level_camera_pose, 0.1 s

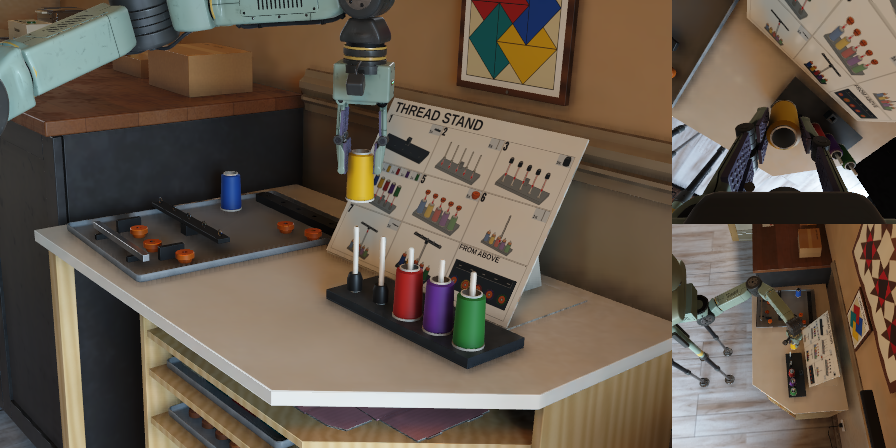R 46 322 1350, 0 100 1, 98 0 -20, 38. Base. Camera 538, 1 30 95, 100 -2 0
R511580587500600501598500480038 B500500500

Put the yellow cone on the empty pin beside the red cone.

R516578576500600500598500480000
